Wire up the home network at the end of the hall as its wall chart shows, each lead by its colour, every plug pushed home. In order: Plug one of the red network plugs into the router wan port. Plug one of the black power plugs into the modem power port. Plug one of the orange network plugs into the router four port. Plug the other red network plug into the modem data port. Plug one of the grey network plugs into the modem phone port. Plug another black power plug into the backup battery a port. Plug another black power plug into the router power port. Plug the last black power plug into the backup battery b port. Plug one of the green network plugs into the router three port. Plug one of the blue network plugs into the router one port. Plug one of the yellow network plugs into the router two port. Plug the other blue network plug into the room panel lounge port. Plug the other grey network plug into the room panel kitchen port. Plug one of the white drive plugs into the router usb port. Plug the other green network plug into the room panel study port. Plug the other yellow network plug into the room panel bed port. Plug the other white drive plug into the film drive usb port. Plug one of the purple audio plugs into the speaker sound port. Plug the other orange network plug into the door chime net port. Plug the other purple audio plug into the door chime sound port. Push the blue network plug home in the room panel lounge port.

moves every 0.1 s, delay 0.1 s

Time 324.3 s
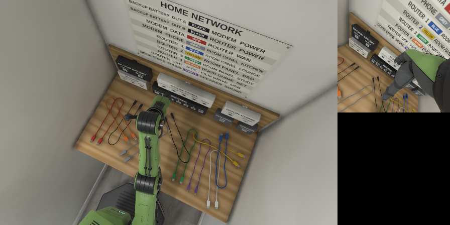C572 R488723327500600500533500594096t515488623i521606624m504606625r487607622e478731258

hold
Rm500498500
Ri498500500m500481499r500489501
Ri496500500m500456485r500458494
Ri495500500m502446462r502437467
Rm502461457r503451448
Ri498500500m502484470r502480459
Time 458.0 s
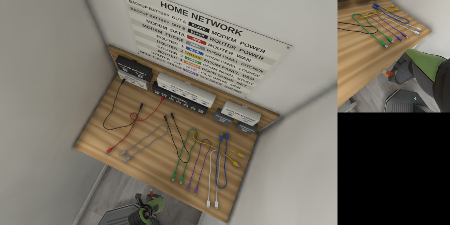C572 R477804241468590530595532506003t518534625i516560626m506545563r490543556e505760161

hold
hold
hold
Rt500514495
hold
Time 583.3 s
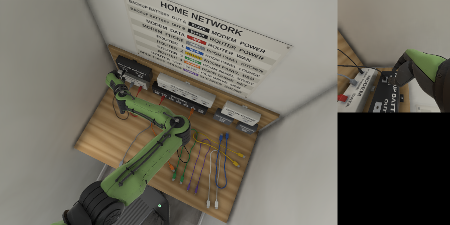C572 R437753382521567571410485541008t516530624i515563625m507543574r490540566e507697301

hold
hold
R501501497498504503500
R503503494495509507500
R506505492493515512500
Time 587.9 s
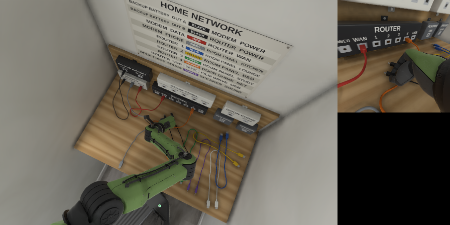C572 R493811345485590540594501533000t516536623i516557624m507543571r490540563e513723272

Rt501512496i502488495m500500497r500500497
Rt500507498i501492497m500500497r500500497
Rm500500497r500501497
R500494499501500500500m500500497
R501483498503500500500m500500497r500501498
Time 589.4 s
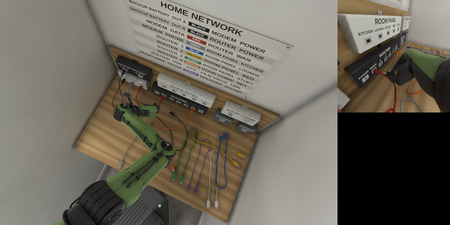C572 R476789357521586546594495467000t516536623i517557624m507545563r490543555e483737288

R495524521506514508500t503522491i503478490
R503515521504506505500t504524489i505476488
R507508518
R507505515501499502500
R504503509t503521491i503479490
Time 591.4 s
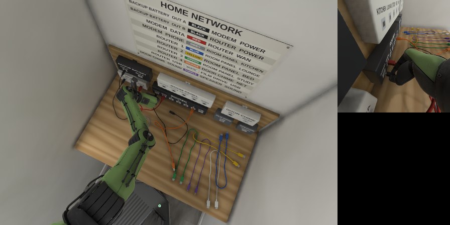C572 R478798373518586548587509451001t515536623i516558625m507546563r490544555e470735297

Rt504518494i503482493
Rt505520492i504479491
R501499502t505525489i505474488r500499500
R502498503t506532483i507468482
R502497504t506533483i507467481
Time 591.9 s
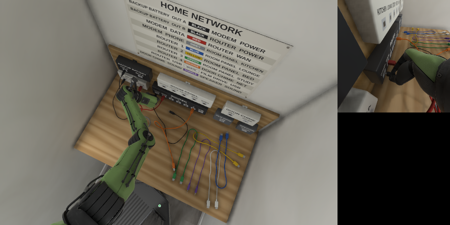C572 R477798374518586548587509451000t515537623i516558625m507546563r490544556e470735297

R501498506i508466480
R501499506501500501500t507533483
R501499506
hold
hold
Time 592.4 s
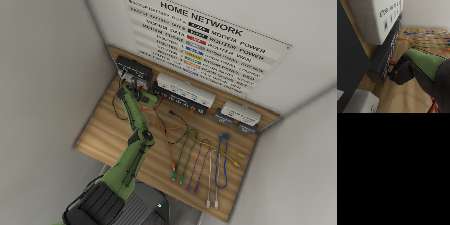C572 R478797374518586548586510450000t515538623i516558625m507546563r490543555e469734298

R502499506
R503498508
R503498510501499501500
R502499510
R502500510
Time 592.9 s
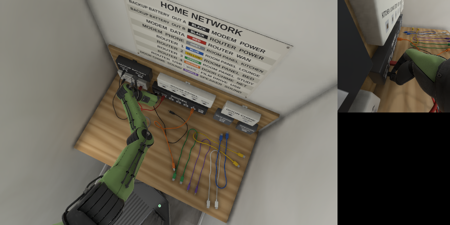C572 R478797376518586548586510451000t515538623i516558625m507546563r490543555e468733299

hold
Rt506532482
hold
hold
hold
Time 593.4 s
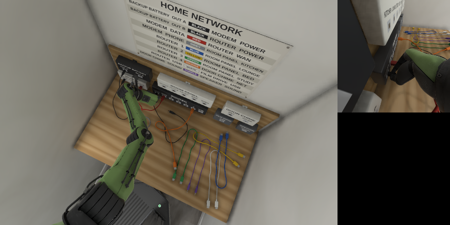C572 R478797376517586548586510451000t513540622i516559625m507546563r490543555e468733299

hold
Rt506529485i507466481
Rt503515494i503482493
R501500505500499500500t500499500i500500501
R501500505t500498500i500501500
Rt501497500i500501499
Rt501497500i500501499
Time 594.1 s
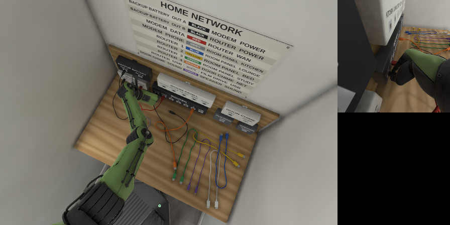C572 R478797377517586548587510451001t513538622i515563626m507546563r490543555e468733299

hold
Rt500499500
R499498499
R498494495500500498500
R496488490501501497500
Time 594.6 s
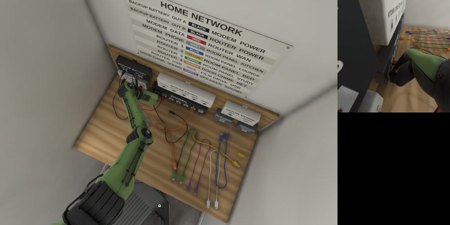C572 R478797377517586548587510451004t513536622i515564625m507546563r490543555e468733300

R492481482501501496500i500498499
R490477477501499495500t500497501i500498500m500499503r500499503
R493478475501490494500t501496501r500498506
R497480477501480493500t501496501i500500501m500499507r500498508
R501486481499473493500t501497501m500500503
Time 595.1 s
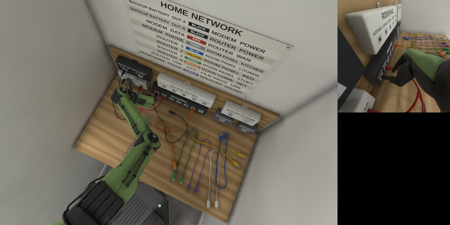C572 R474786367520583552591503460006t514533623i515563625m507545566r490541560e483735291

R504492486498469493500m499498505r500500504
R505496489497468493500m499499504
R504497490497470493500m499500505
R503498490496473493500m500500502r500500501
R502500491496478494500m500501502
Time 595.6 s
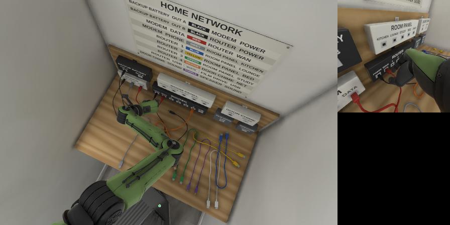C572 R476782360501584555599490513008t514530624i515563626m506543573r490541565e505723284

R501501495497487496500
hold
hold
R499500500
B500500499
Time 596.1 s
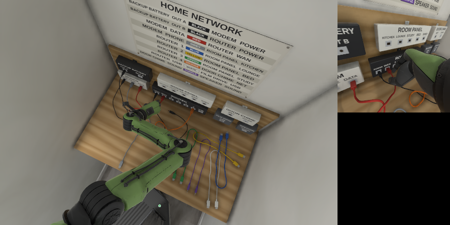C572 R476782358497586552594486530008t514530624i515563626m506544574r490541566e508720284

B503500489
B509500471
B514499454
R500501500 B515499446
R501501500 B514499451
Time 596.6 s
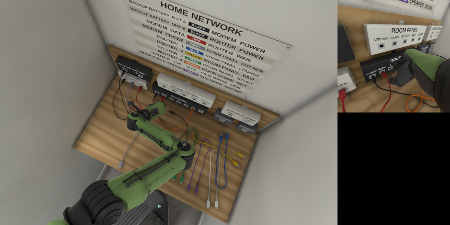C572 R488782356502586552597486520008t514530624i515563626m506544574r490541566e514720278

B511500464
R500499499 B505500484
R498499500
hold
hold
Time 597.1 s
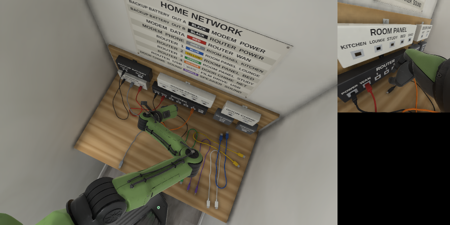C572 R499782354506586551598486512008t514530624i515563626m506544574r490541566e517720275

hold
R498503501499495500500
R497506502498488501500
R499509503497482501500
R501511503496477501500
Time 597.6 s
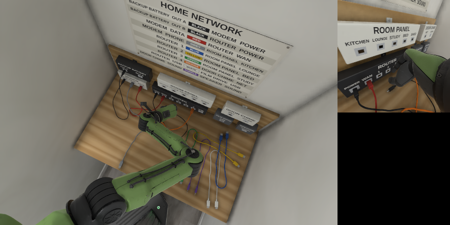C572 R498784354500586550596487523008t514530624i515563626m506544574r490541566e520716275

R505514503494474500500
R509516503492472500500
R512516502491472499500
R514515500490472499500
R516513497489473500500
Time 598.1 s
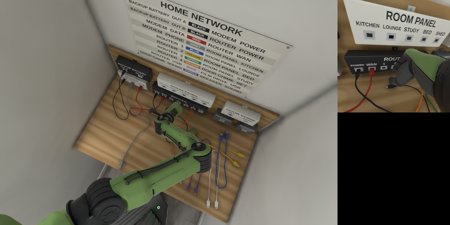C572 R501791356481591536577491563008t514530624i515563626m506544574r490541566e525702278

R516512496490476501500
R510517497495483504500
R502522499501490507500
R497522499504496507500
R495517500503499505500
